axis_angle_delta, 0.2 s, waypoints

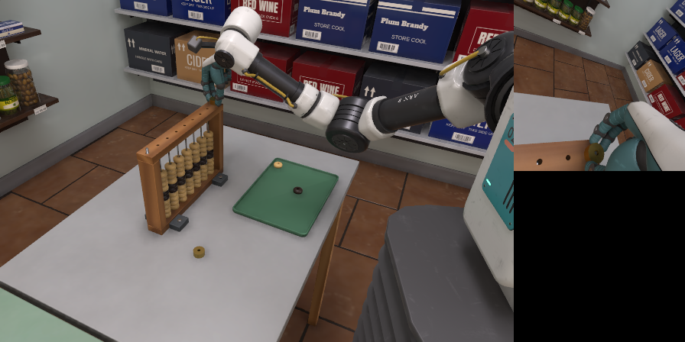R 507 -543 229, 0 1 -100, 58 -81 -1, 18, tips 15 30 124, 24 64 125, 6 63 125, -10 40 59, -21 40 54. Base. Camera 340 381 650, 4 -82 -57, -100 -8 4

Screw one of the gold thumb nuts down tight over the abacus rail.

position: 0.1 0.2 0.0; rotation: 0.00 0.02 -1.00 30.5; gripper: 0.4; thumb: 0.2 1.4 -0.4; index: -0.1 -0.5 -0.2; middle: 0.0 -0.6 -0.3; ring: 0.0 0.1 -0.1; little: 0.0 0.1 -0.2
base: 0.0 0.0 0.0
